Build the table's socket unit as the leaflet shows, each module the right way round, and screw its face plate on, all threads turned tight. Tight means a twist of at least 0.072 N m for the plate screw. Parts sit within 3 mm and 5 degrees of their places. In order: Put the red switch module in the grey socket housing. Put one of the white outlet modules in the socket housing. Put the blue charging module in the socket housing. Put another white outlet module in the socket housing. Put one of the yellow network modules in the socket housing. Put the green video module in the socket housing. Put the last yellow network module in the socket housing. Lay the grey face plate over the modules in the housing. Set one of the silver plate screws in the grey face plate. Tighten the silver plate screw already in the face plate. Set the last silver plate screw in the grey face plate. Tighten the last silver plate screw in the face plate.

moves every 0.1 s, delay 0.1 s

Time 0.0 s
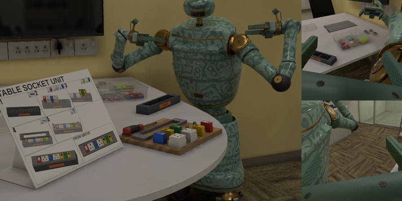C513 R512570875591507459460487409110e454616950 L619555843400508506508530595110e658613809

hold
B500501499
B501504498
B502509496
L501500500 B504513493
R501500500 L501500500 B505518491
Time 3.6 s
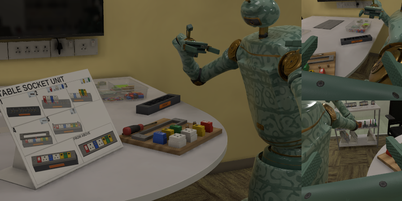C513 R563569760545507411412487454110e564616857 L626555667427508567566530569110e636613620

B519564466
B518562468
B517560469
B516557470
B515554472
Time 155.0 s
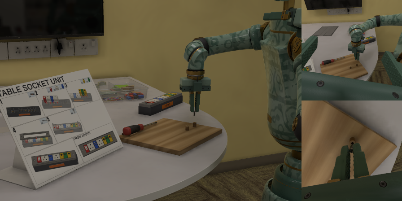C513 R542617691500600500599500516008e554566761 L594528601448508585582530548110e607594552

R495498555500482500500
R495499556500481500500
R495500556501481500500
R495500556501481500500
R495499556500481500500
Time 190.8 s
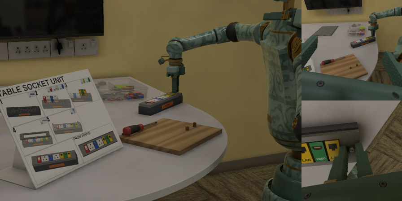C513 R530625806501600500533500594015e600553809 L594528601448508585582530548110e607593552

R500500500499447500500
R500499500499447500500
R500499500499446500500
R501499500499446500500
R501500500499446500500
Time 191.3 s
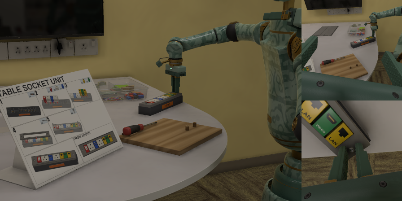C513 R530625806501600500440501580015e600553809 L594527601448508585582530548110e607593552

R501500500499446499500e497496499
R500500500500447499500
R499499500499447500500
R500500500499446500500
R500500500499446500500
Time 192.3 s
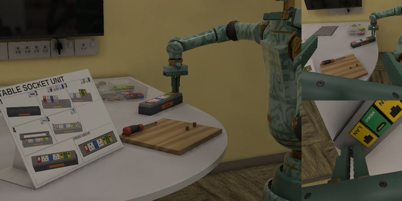C513 R530625806501600500403501476007e599552808 L594528601448508585582530548110e607594552

R500500499500555500500
R500500499500555501500e499499500
R500500500501554501500
R501500500501554500500
R501500500501554500500
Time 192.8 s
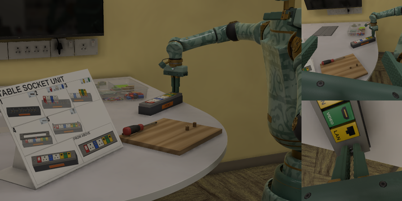C513 R530625806501600500427501568007e599552808 L594527601448508585582530548110e607594552

R500500500501554501500
R500500500501553501500
R500500500501553500500
R500500500501554500500
R500500500501554500500
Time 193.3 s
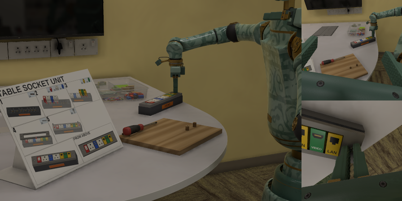C513 R530625806501600500516500599007e600553809 L594528601448508585582530548110e607594552

R500500500502554501500
R500500500502554500500e500498500
R500500500501554500500
R500500500501554500500
R501500500501553501500
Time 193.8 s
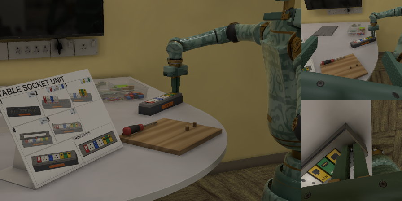C513 R530625806501600500591499541007e600553809 L594528601448508585582530548110e607594552

R501500500501553501500
R501500500501554500500
R501500500501554500500
R501500500501554500500
R501500500500554500500
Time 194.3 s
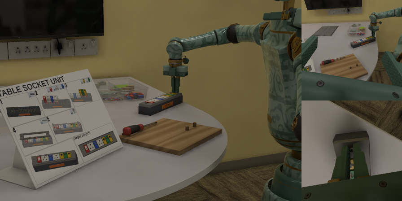C513 R530625806501600501585500447007e600555809 L594528601448508585582530548110e607593552

R501500500500554500500e499499500
R501500500501550500500
R500500499501532500500
R500500499500513500500
hold
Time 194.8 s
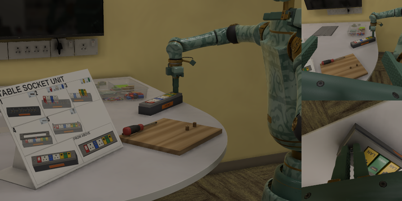C513 R530625806502600501524500403007e600555809 L594527601448508585582530548110e607593552

hold
R500500500500500500510
R500500500500500500506
hold
hold
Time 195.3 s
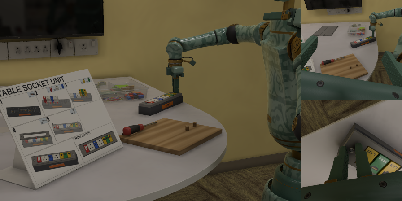C513 R530625806502600500523500403013e600555809 L594528601448508585582530548110e607593552

R501498500
R501492500
R500485500
R500474500
R500466500
R500469500
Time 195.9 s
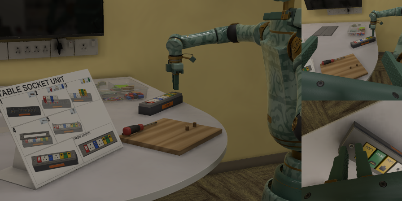C513 R530619806502600500523500403013e601554809 L594528601448508585582530548110e607593552

R500479500
R500490500
R501497500500500500500
hold
hold
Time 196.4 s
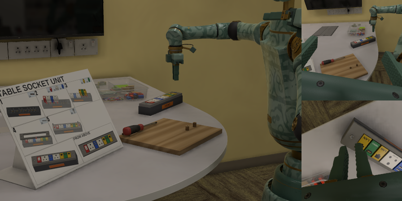C513 R530610806502600500523500403013e602551809 L594528601448508585582530548110e607593552

B500500499
B500498493
B500495481
R500500501 B500492467
B499489454
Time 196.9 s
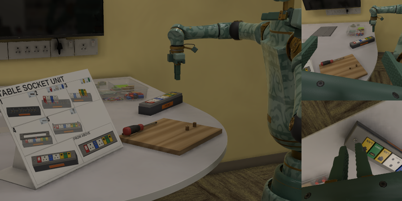C513 R533610809502600501521500402013e605551811 L592528603450508586584530546110e604593554

B499487443
B499485435
B498483428
B498482424
B498481422
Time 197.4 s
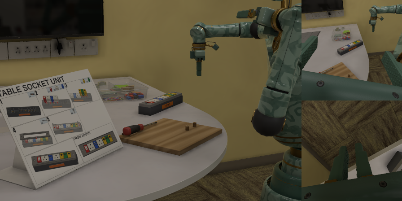C513 R565610838502600500500500400013e636551825 L579528624469508595591530527110e581593574

B499482424
B499483429
B499485436
B499487445
B499489457
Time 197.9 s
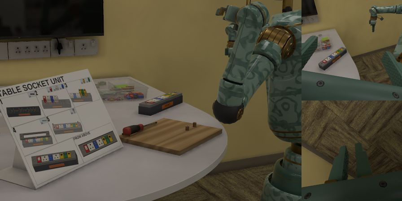C513 R613610864501600499473500404013e677551833 L570527654495508600595530502110e558593605

B499492470
B500496484
hold
hold
hold
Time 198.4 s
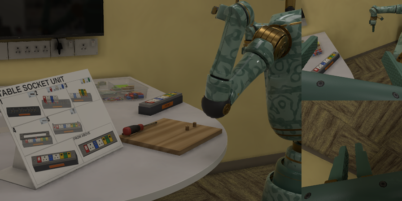C513 R632610870501600499464500407013e693551833 L569527665505508600595530493110e552593617

hold
hold
L498499500500500498500
L494497501499501494500
L489495502498501488500e497495498
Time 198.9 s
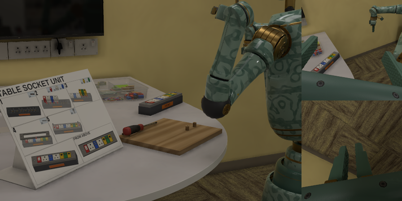C513 R632610870501600500464500407013e693551833 L568527665505508600595529493110e552593617

L482494504496501481500e495492498
L475493506495501475500e495490496
L468494510493500469500e495489495
L460498515490498464500e495487494
L453503519488496459500e495485494
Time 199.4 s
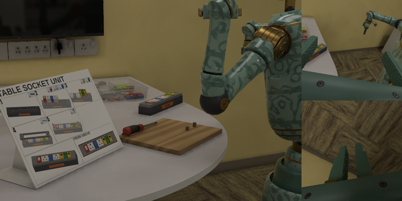C513 R632610870501600500464500407013e693551833 L557525668511514598599491490110e550589615

L447511523485492455500e495485494
L443522526482488452500e495484494
L440534526479485450500e495484493
L439546523477481450500e496484493
L441558518475478452500e497484493
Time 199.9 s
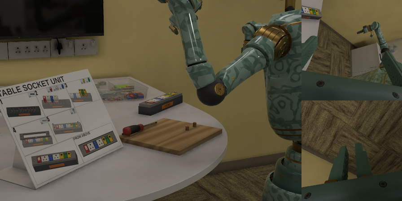C513 R632610870501600500464500407013e693551833 L530533680515532593560422517110e547581612

L446567511473474454500e499485493
L452575501472472457500
L459577491472471462500
L466576481473471467500
L474571474474472472500
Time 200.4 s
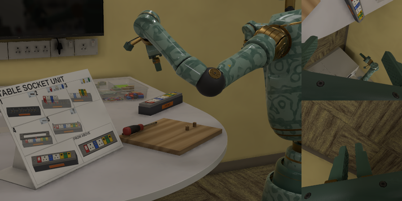C513 R632610870501600500464500407013e693551833 L503568684515562577472428564110e546573609

L482563470476475477500e502489493
L488552469479479482500e501489494
L492539472483483487500e501491495
L495527479488487491500e501495497
L498515488493493495500
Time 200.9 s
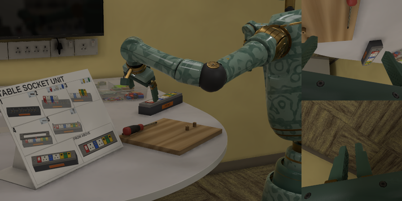C513 R632610870501600500464500407013e693551833 L494599670517583554425475561110e546569606

L499506494
hold
hold
hold
L501499500
L500500500500499500460
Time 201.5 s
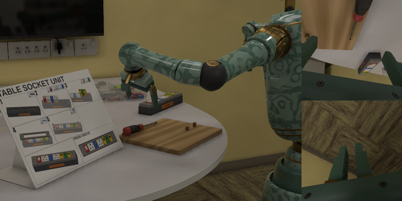C513 R632610870501600500464500407013e693551833 L493603667517585550420482558110e547568606

L498507501499499500460
L495516501499500500460
L490528502500500500478
L487537503
L489533503
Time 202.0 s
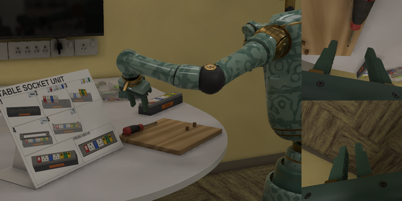C513 R632610870501600500464500407013e693551833 L490612668517585549420483557048e546571608

L492523502
L496511501
hold
hold
hold
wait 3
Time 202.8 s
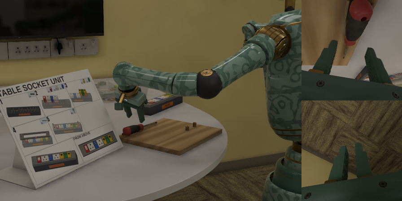C513 R632610870501600500464500407013e693551833 L487620669517585549420483557048e544576613

hold
L499506500
L498514500500501501500
L498517501
L498516501
L498514501
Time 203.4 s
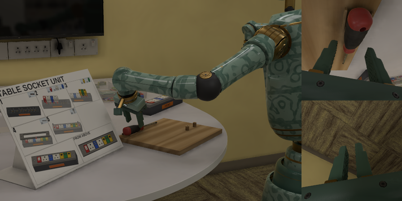C513 R632610870501600499464500407013e693551833 L486626669517585549420482558048e544578614

L499512501
L499508501
hold
hold
L501499499500500500460
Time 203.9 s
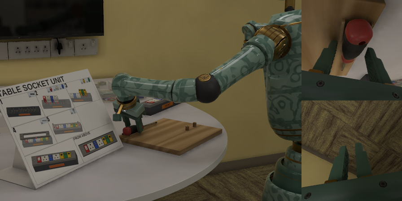C513 R632610870501600500464500407013e693551833 L486630669517585549420482558048e544580616

L501499499500500500460
L500499500500500500460
L500499500500500500490
L500499500500500500490
L501499500500500500490
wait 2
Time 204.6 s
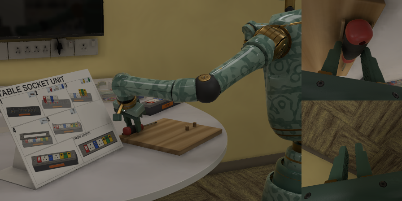C513 R632610870501600500464500407013e693551833 L486630669517586549420482558033e544580616

hold
L500499499
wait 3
L500491500
L501481501
L502469504
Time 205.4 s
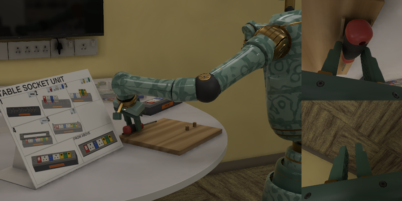C513 R632610870502600500464500407013e693551833 L485628669517586549420482558033e544580616

L504462508500501500500
L506464514497506502500
L508472520494512504500
L508477523492515506500
L508478524492516507500
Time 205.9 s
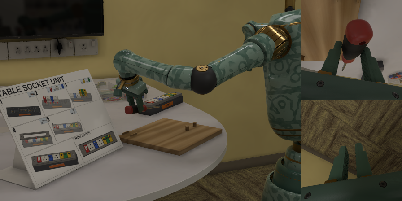C513 R632610870502600500464500407013e693551833 L488611676518589541428483568033e541573616

L509478524493516507500
L509478524494516508500
L508478524495515508500
L508478525495515508500
L507478525495515509500
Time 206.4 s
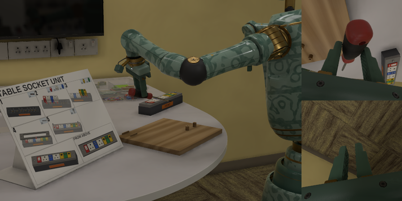C513 R632610870502600500464500407013e693551833 L492600689514596525453484587033e534568624

L508478525495516509500
L508479526496516509500
L508481527497515510500
L508483529497515510500
L508485530498516510500
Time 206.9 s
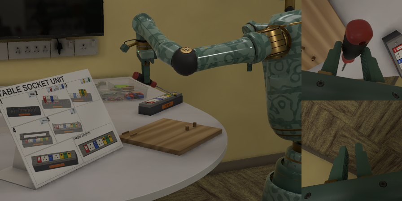C513 R632610870502600500464500407013e693551833 L496590703502599515482486597033e528561634

L508487531498516510500e493485519
L509490532499515511500e494485518
L509492533500515511500
L510495534501515510500
L509496534501515510500
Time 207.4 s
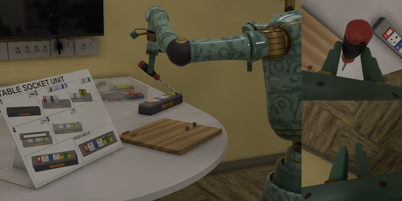C513 R632610870502600500464500407013e693551833 L501585720487598514514488598033e525555645

L509497534501516511500
L510498534502516511500e498495519
L510498535503515510500
L510497535504515510500
L510497535504516510500e500499518
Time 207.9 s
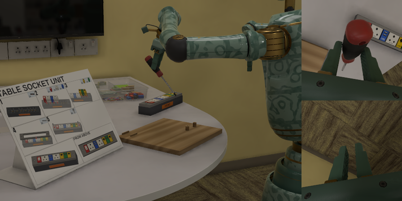C513 R632610870502600500464500407013e693552833 L506584738474594522542490590033e524553656

L510498535504516510500e500497516
L510497535505515509500e501499516
L510498536506515509500
L511497536506516509500
L511498535507516508500
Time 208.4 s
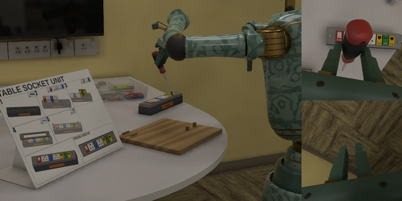C513 R632610870501600499464500407013e693551833 L511583757467586538568493573033e524553665

L511497536508516508500
L511497536508515508500
L512497536508515507500
L512497536509516507500
L512497535509516506500
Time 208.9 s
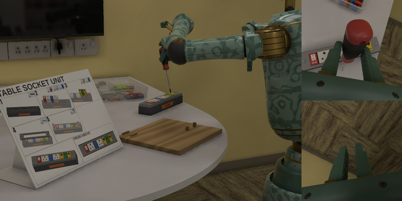C513 R632610870501600500464500407013e693551833 L517582777470575558586496550033e526558674

L512497535509515506500
L513497535510515505500
L513497535510516505500
L512497534510515504500
L511499532509513503500
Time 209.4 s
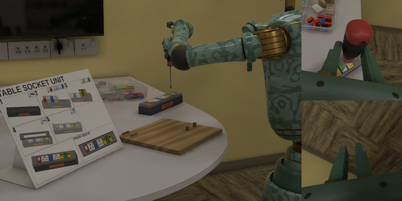C513 R632610870502600500464500407013e693551833 L524581796482562577597499523033e529565683

L510502528507510502500
L507508519504505501500
L504512509
L501509502501500500500
hold
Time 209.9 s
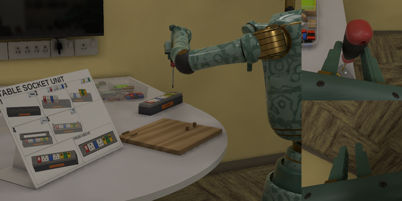C513 R632610870501600499464500407013e693551833 L528584806490555583599500511033e534570690

hold
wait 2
L502500500
L504502500
L506503500
L505503500
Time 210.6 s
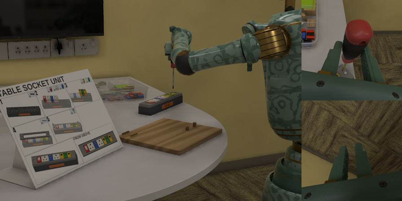C513 R632610870501600499464500407013e693551833 L529585806491555583599500512033e534571690

L505502500
L505503500
L505503499
L503503499
L501502499
